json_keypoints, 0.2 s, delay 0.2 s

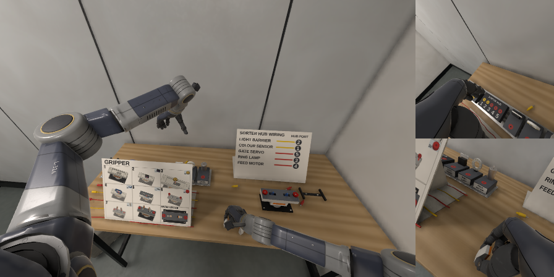R 440 6 36, -11 32 -94, 95 32 0, 3, tips 15 34 124, 16 60 125, 6 44 72, -10 40 64, -21 39 58. L 636 285 383, 13 -8 -99, -36 -93 3, 96, tips 15 12 123, 21 -106 124, 4 -106 125, -13 -107 122, -28 -104 102. Base. Camera 119 20 754, 77 18 -61, 22 -98 0
{"right": {"points": [453.1, -32.4, 149.5, 429.6, 2.2, 36.4, 451.4, 9.6, 36.5], "thumb": [15.3, 34.2, 124.1], "index": [15.8, 60.4, 124.8], "middle": [6.0, 44.2, 72.3], "ring": [-9.8, 40.2, 64.2], "little": [-21.5, 39.1, 58.0]}, "left": {"points": [620.2, 295.0, 501.9, 615.2, 231.0, 385.1, 657.2, 339.1, 381.7], "thumb": [15.0, 12.0, 123.1], "index": [21.1, -105.7, 124.2], "middle": [4.0, -106.2, 125.3], "ring": [-12.6, -106.9, 121.5], "little": [-28.1, -104.4, 102.2]}, "base": [0.0, 0.0, 0.000]}

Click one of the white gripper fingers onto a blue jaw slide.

{"right": {"points": [453.2, -32.4, 149.5, 431.1, 2.7, 36.5, 450.0, 9.1, 36.5], "thumb": [17.3, 52.5, 117.2], "index": [18.9, 43.4, 117.8], "middle": [6.0, 44.3, 67.8], "ring": [-9.8, 40.1, 60.3], "little": [-20.5, 40.1, 55.0]}, "left": {"points": [620.1, 294.9, 502.0, 615.2, 230.8, 385.2, 657.1, 338.9, 381.7]}, "base": [-0.2, 0.2, 0.001]}
